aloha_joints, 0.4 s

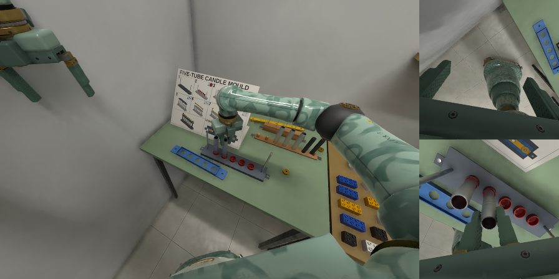R joints 81 32 -83 88 112 -109 85, 515 -165 926, -1 -2 -100, 10 -99 2, 22. L joints 123 41 -97 80 155 -131 87, 523 273 1201, 0 1 -100, 0 -100 -1, 110. Torso joints 344. Base. Camera 141 -16 1379, 66 -14 -74, -21 -98 0
[2.147, 0.721, -1.695, 1.392, 2.706, -2.284, 1.518, 1.00, 1.409, 0.557, -1.445, 1.540, 1.949, -1.907, 1.484, 0.20, 0.344, 0.000, 0.000, 0.000]

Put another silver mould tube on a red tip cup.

[2.144, 0.716, -1.695, 1.383, 2.705, -2.285, 1.514, 1.00, 1.370, 0.547, -1.445, 1.515, 1.900, -1.872, 1.452, 0.13, 0.344, 0.000, 0.000, 0.000]
